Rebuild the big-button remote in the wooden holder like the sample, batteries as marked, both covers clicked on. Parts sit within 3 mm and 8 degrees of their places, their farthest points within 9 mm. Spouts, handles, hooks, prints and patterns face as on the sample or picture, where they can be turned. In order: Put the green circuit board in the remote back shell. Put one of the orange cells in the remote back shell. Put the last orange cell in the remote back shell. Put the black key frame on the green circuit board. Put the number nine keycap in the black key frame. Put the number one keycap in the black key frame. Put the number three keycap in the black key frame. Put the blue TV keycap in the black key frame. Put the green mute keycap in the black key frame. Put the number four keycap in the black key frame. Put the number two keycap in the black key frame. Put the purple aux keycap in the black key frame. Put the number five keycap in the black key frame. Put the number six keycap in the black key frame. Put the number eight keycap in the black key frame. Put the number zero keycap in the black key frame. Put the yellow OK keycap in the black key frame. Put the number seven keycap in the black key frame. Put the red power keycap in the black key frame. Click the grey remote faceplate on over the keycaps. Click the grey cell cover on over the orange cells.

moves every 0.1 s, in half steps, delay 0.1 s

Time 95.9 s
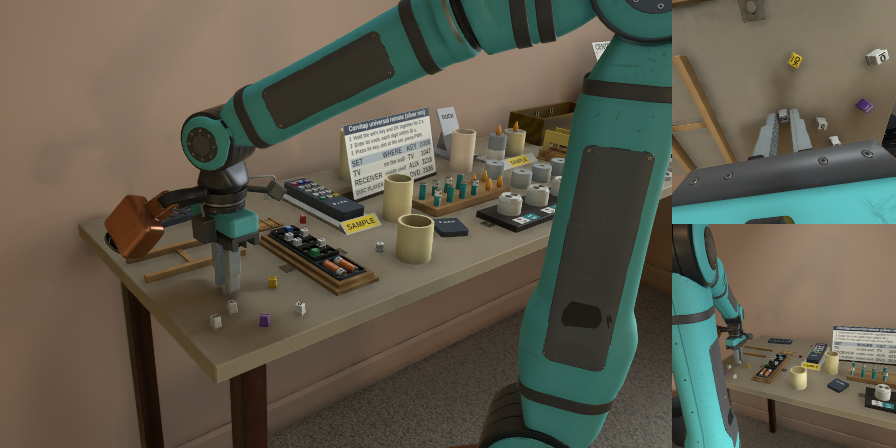C523 R463614451500600499568499427010

hold
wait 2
R502486499
R504468500502500499500
R510434501
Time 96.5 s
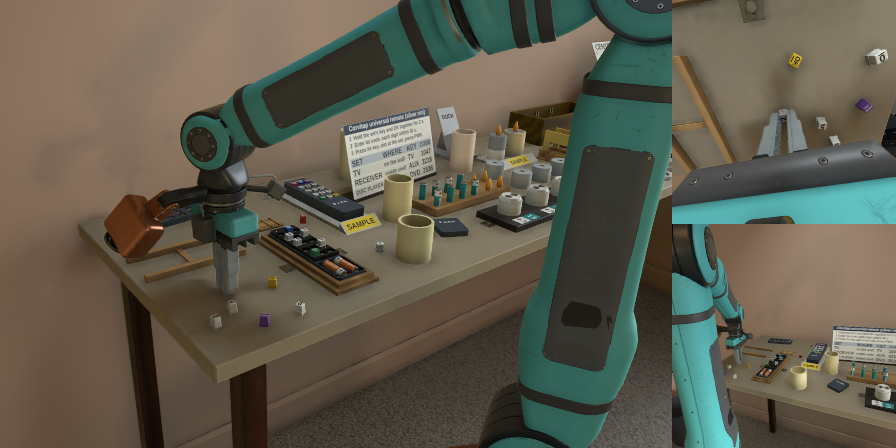C523 R463613451501600499568499427010

R521410503
R553410516
R587430532500502500500
R608458561500504500500
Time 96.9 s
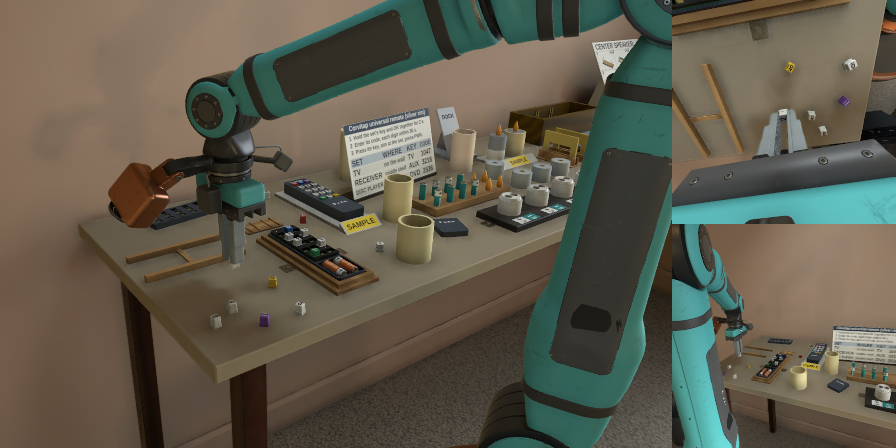C523 R470600453501600500568499427010

R610480586500508500500
R601494608500508500500
R591498622500510500500
R572500634500510500500
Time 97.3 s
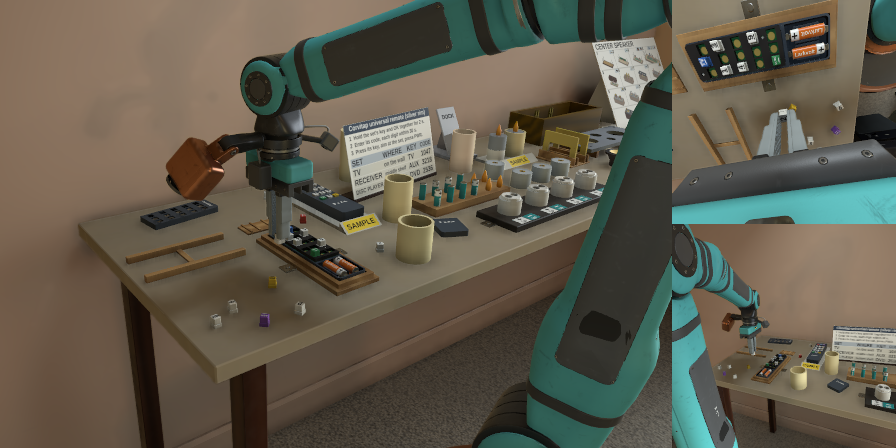C523 R484597465500600499566499424010

R549504638
R512522621502506499500
R481540596
R473550558
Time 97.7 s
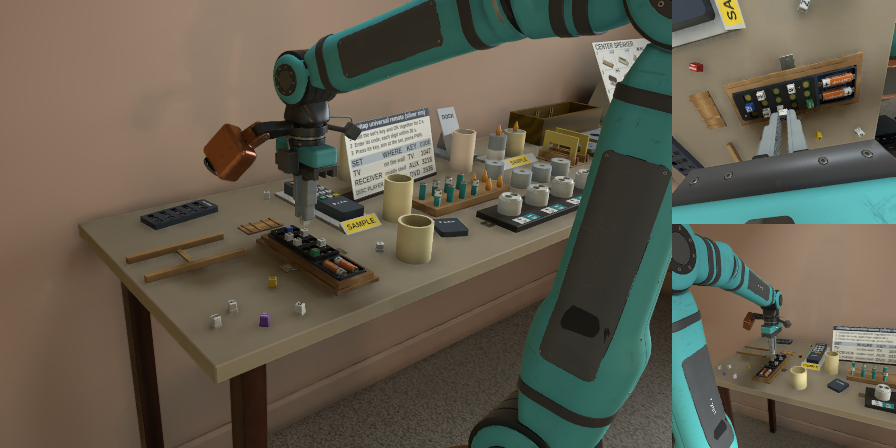C523 R490600487500600499562499422010

R479548530
R492532510
hold
hold
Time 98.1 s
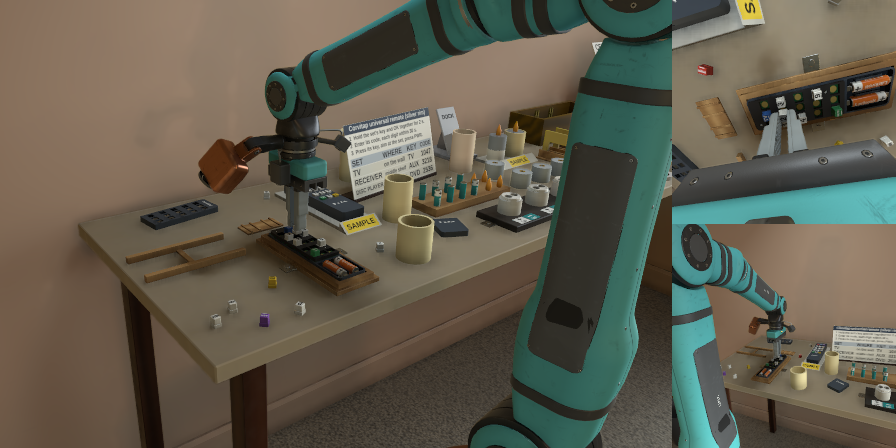C523 R488606491500600499562499421010

hold
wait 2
R502500499
R500502500
R500504500
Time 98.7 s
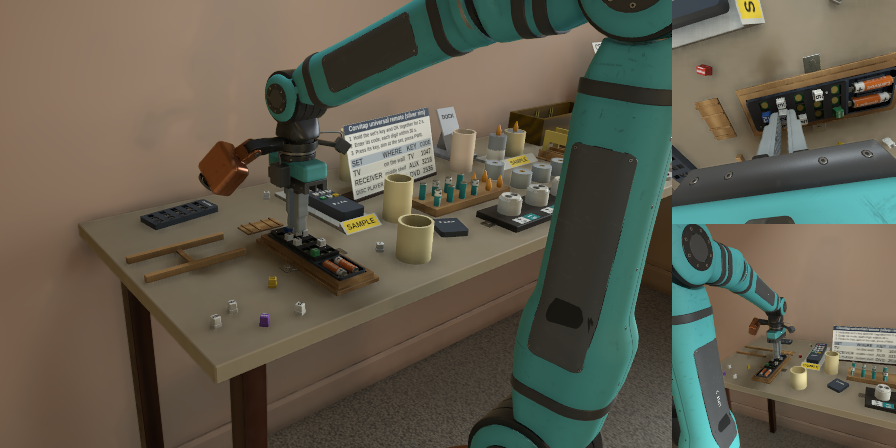C523 R488607491500600500562500421010

R500506500
R502508499
R502510499
hold
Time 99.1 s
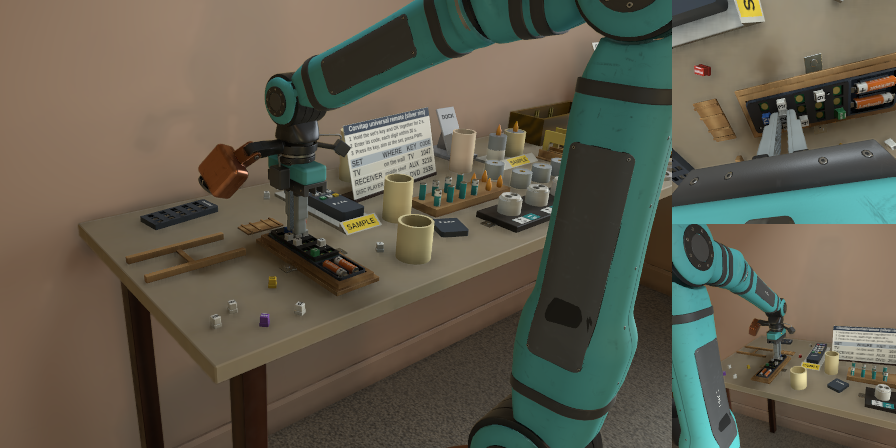C523 R487608491500600500562499421010

R502504499500500500505
hold
hold
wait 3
R501484497
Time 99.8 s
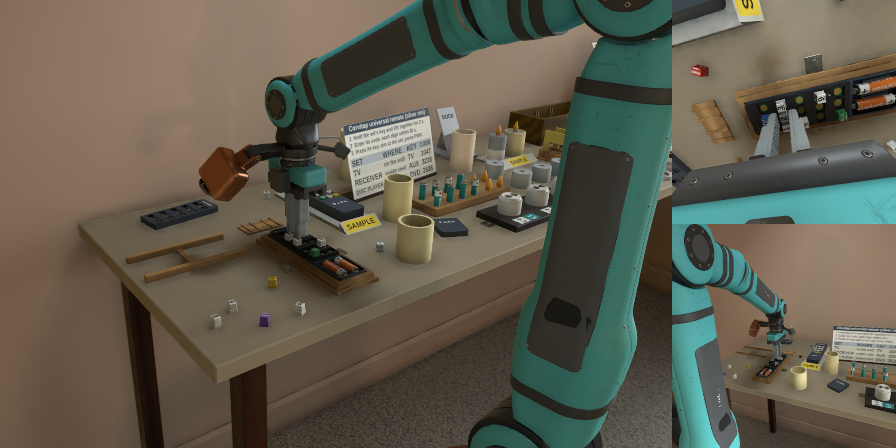C523 R488609491500600499562499421015

R500470488500504500500
R494462454500516500500
R490462414500530500508
R484472372500542500500
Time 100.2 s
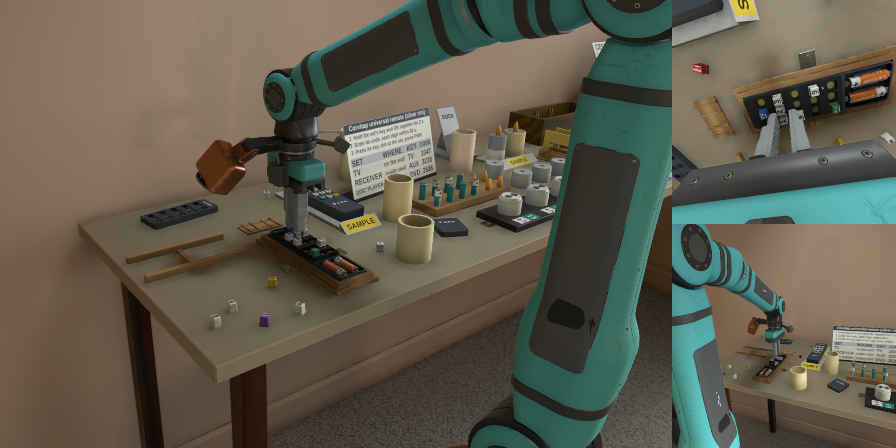C523 R487605488500600499558499419015

R480482351501550502500
R480492339501554502500
R479498335500554500500
R478500333498554501500
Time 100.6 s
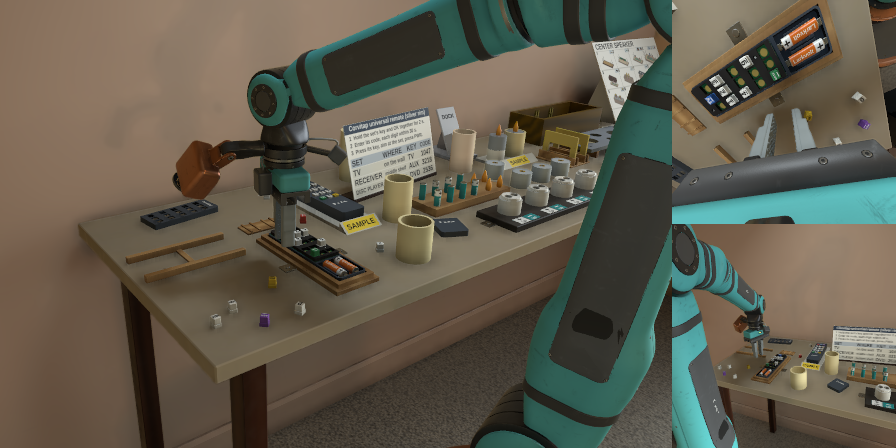C523 R484603466500600500535500406023

R477504336498554501500
R478514345498552501500
R481528360498548501500
R486536397498534501500
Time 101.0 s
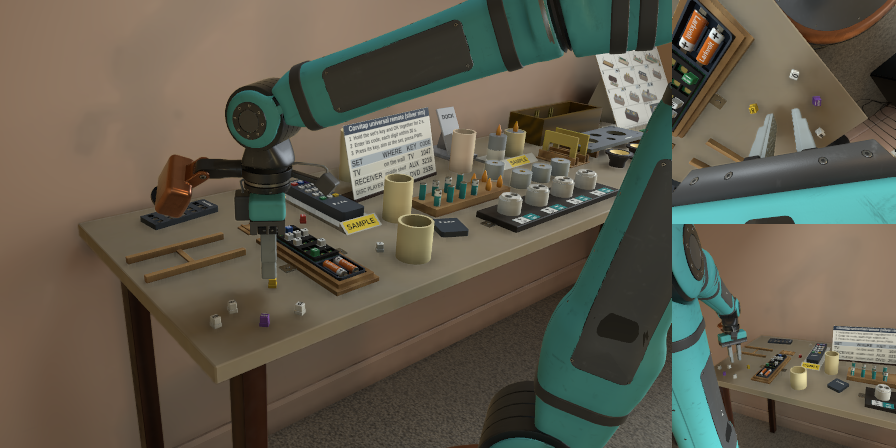C523 R480604440500600501506500400023

R493540433498522501500
R498528468
R500516486
hold
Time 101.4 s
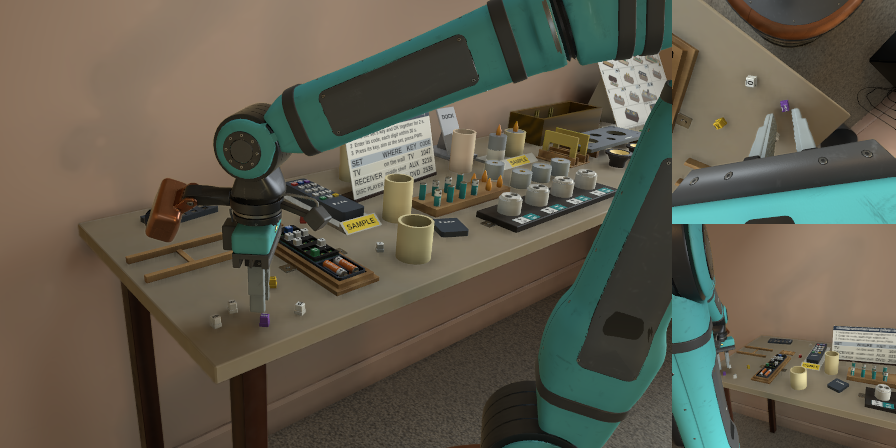C523 R478610430500600500494500400023

hold
hold
R505508497
R509518496500502500500
R509524496
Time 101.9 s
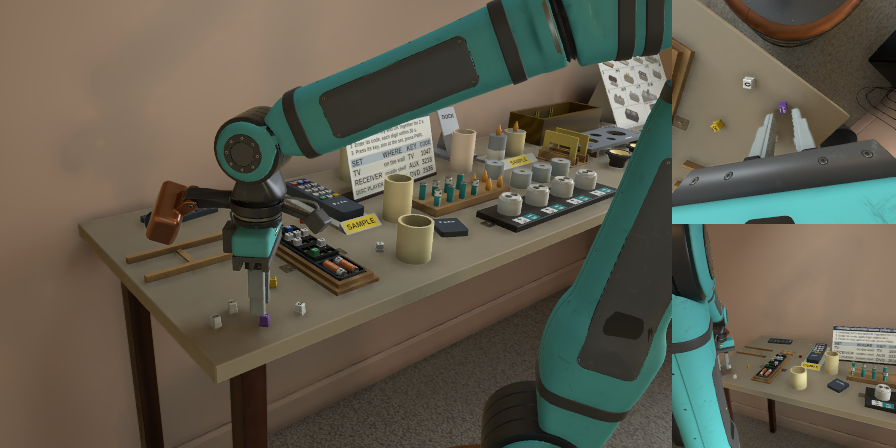C523 R479610429500600500494500400023

R506524498
R503518498
R502510499
hold
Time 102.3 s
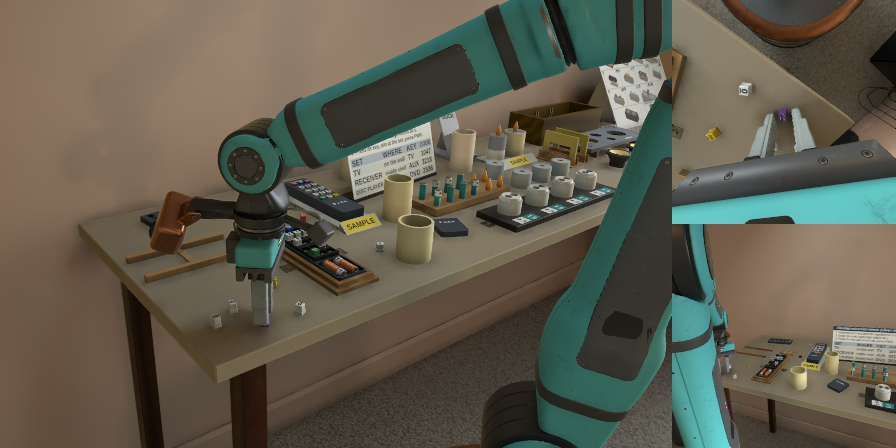C523 R480614429500600500493500400023

R502498499501500502485
R502498499
hold
hold
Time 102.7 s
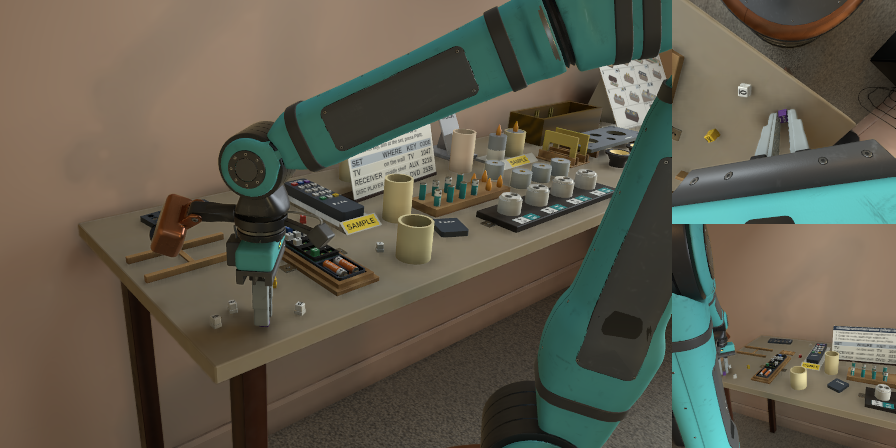C523 R480615429500600500493500400010

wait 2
R502484499
R503468501500502500500
R509436511500510500500
R520414523500524500500
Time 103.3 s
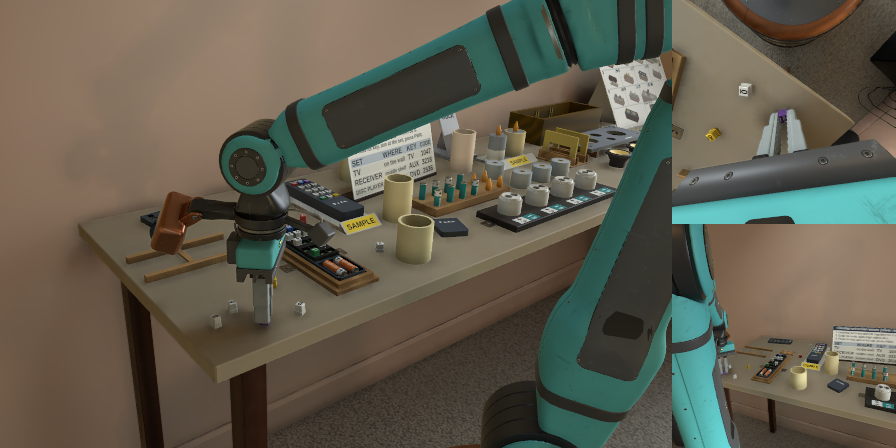C523 R480612429500600500492500400010

R536410548500550500500
R552424569500574500500
R566452588502592499500
R572474596501602497500
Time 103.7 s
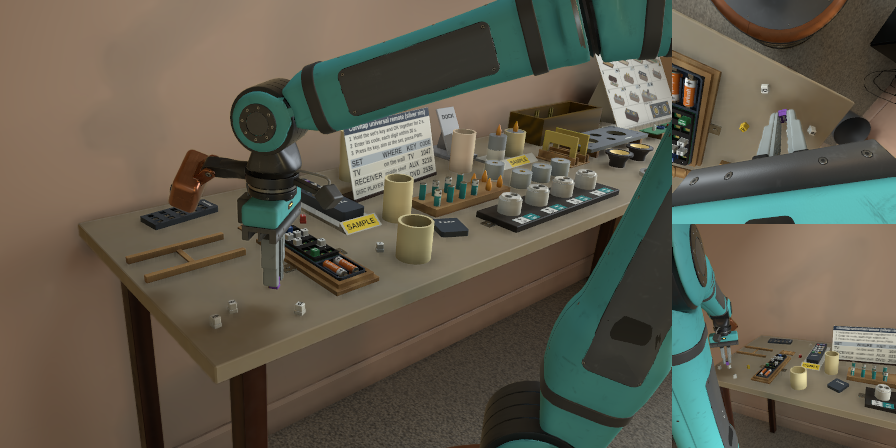C523 R485599437499600500465499406010

R572490601501608497500
R567496604502610499500
R553500608502610499500
R538500611503612498500
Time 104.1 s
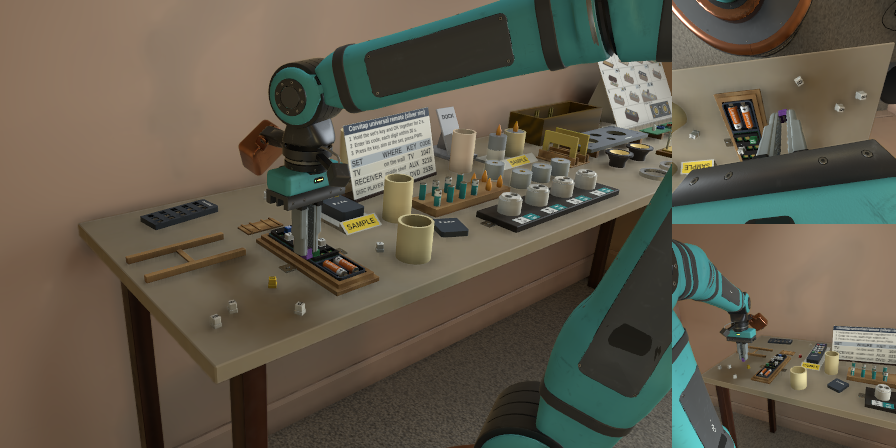C523 R495597451500600499424499435010

R516502613502612496500
R498500615502612496500
R478500617502610499500
R464502618502610499500
